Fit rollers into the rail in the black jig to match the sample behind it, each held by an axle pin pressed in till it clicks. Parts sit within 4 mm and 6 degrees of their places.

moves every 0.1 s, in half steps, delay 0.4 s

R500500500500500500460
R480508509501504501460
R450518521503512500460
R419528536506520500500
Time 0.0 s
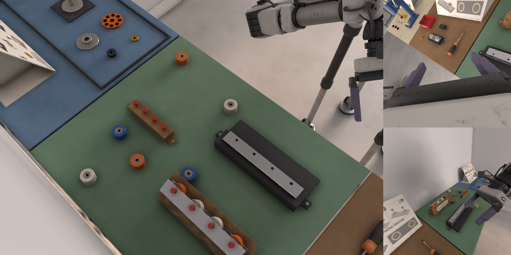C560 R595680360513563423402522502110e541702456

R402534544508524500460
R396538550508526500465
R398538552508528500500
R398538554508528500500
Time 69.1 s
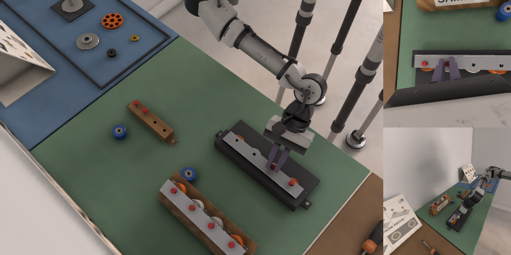C560 R540735355469581451416500554012e498671448

hold
hold
hold
R500500500500500500516
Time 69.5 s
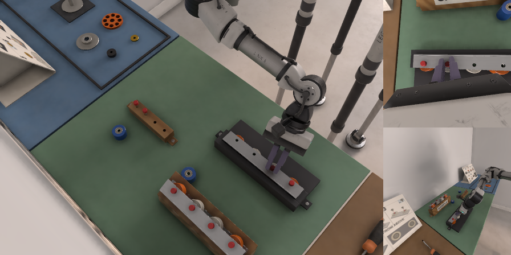C560 R540735355469581450416500554012e498672448

hold
hold
hold
R500500500
hold
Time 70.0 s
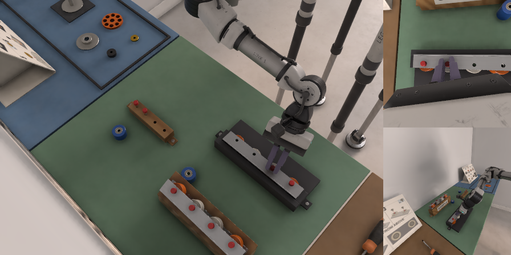C560 R540735355469581451416500554012e498672448

R490488510501502501500
R475468526501506499500
R450460543500510500500
R423474557500510500500
R405490564500510500500
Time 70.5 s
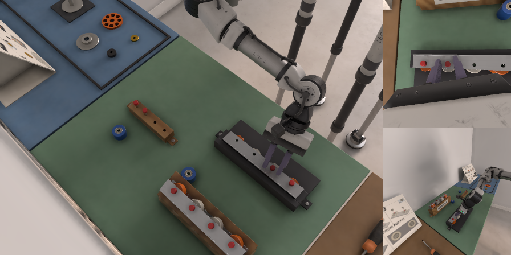C560 R540735355469581451416500554028e498672448

R397498567501510499500
R397498567501508499500
R397496564500508500500
R397496564500510500500
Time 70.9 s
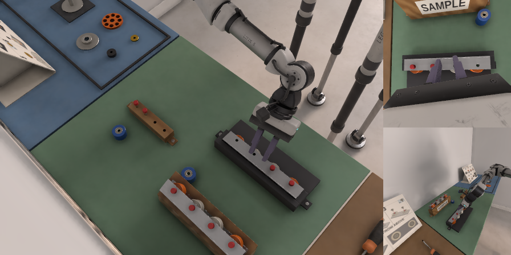C560 R529729364466581453419500559028e496667459

R398496566500510500500e520482594
R397498567500508500500
R397498567501508501500
R397498567501510501500
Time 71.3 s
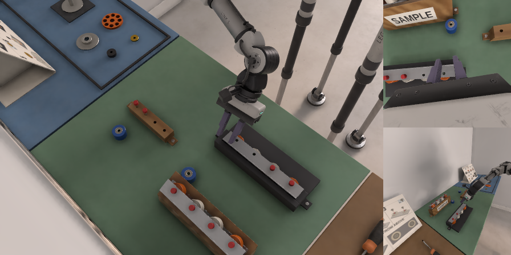C560 R508728377464582455423500563028e496665483

R398496566500510500500
R398496566500508500500
R398496566500508500500
R405502556500510500500
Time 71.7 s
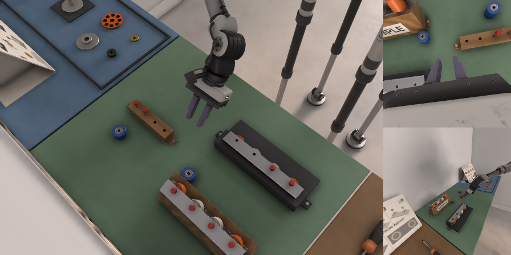C560 R487728390461582458427500568028e500662501

R420512540501512499500
R447516521501510499500
R475510509
hold
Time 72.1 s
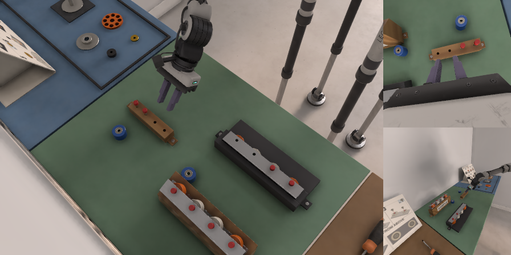C560 R467727404458582460431500572028e506660513

R500500500
hold
hold
R490508490
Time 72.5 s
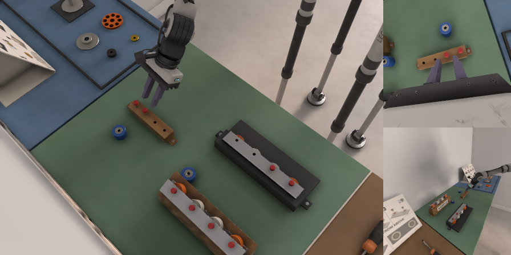C560 R457729408457582463435500576028e506662514

R481516482
R478522476500500503500
R481520482
R486518486
R491516492
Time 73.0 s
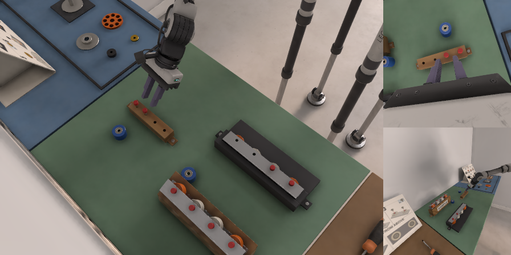C560 R457729407457582463435500576028e506662514

R496510496
R499504499
hold
hold
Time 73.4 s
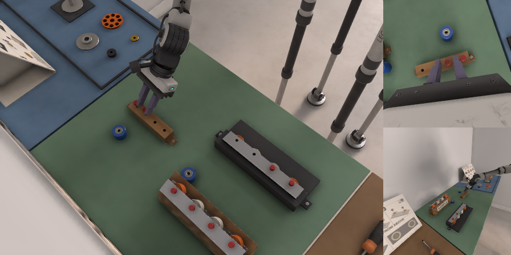C560 R453733403456582463435499576028e503665509

hold
R500500500500500500472
hold
hold
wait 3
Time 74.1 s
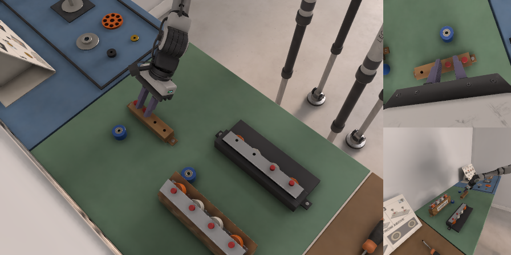C560 R452735403456582463435499576028e503666508

R500488500
R500468500
R499450501
R500442500
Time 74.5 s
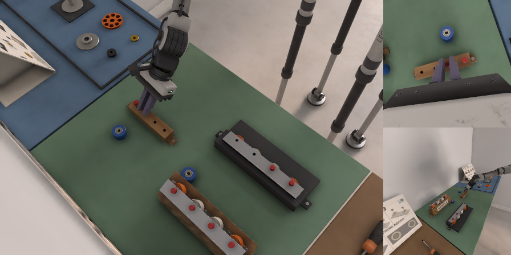C560 R452735403456582463435499576012e503666508

R515444493500498500500e506460503
R539450479500496500500e503462494
R567466467500494500500e500472489
R590484456499492499500e494484477
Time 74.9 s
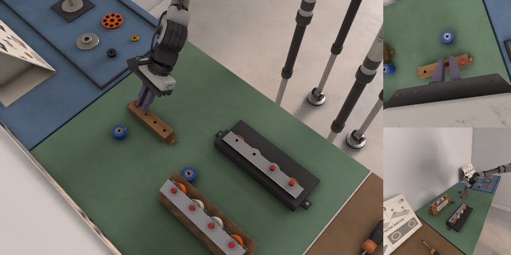C560 R452730403456582463435499576012e503663509

R602496451499492499500
R605500448500492500500
R606500447500492500500
R606500447501492499500
